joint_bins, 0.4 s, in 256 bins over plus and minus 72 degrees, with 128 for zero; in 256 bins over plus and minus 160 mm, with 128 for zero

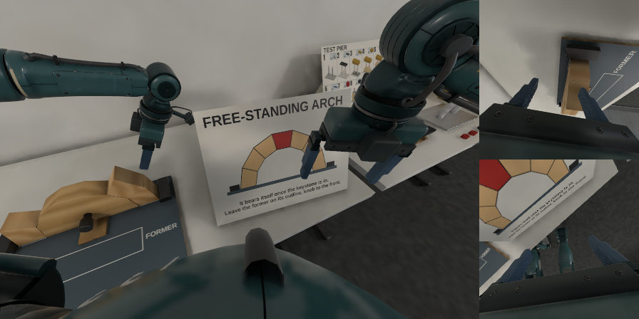R joints 91 44 -65 127 -74 110 -95, 327 -154 208, 0 0 -100, 0 -100 0, 110. L joints 111 43 -116 102 95 -103 -15, 426 296 122, -17 45 -88, -94 -35 1, 79. Torso joints 266. Base. Camera 110 8 453, 69 7 -72, 9 -100 0

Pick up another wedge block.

128 128 128 128 128 128 128 255 120 108 133 105 115 145 78 182 128 128 128 128
